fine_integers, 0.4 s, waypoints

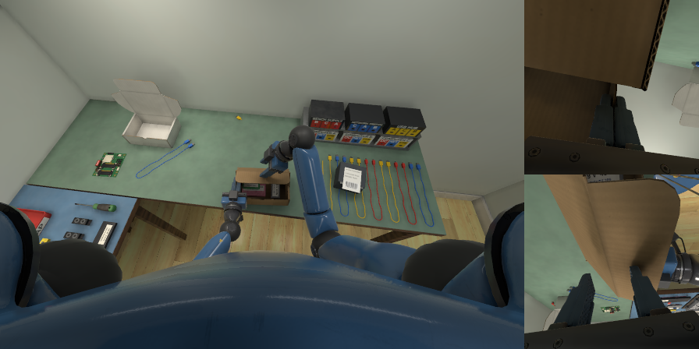R 469 -9 229, 6 47 -88, -100 3 -6, 48. L 470 106 117, 98 -3 -19, 3 100 -1, 6. Base. Head 0 62. Camera 94 0 880, 47 0 -88, 0 -100 0
46868,-852,22934,-19048,19387,4231,4779,46953,10601,11650,210,17631,-338,613,0,0,0,-1,10804

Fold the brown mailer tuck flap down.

47465,-855,18478,-19136,19787,4724,4824,47261,10576,11833,129,17635,-270,0,1,-5,-2,5,10796
